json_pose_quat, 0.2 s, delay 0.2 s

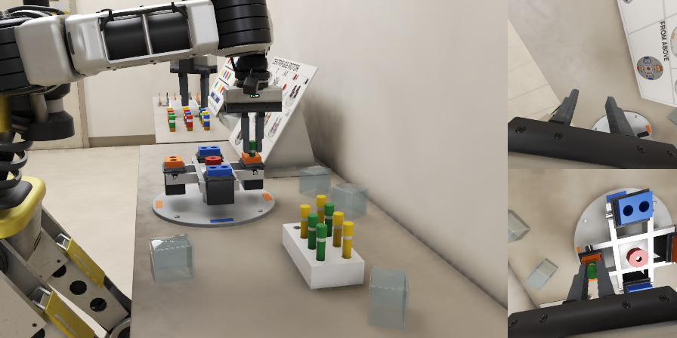R 419 29 123, 0 0 -100, -100 0 0, 15. L 329 333 171, 0 0 -100, 82 -57 0, 46. Base. Camera 225 -960 367, 19 94 -28, 98 -20 0
{"right": {"position": [0.419, 0.029, 0.123], "rotation": [0.001, 0.707, -0.707, -0.001], "gripper": 0.015}, "left": {"position": [0.329, 0.333, 0.171], "rotation": [0.001, 0.887, 0.461, -0.002], "gripper": 0.046}, "base": [0.000, 0.000, 0.000]}

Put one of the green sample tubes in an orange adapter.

{"right": {"rotation": [0.001, 0.707, -0.707, 0.000], "gripper": 0.029}}
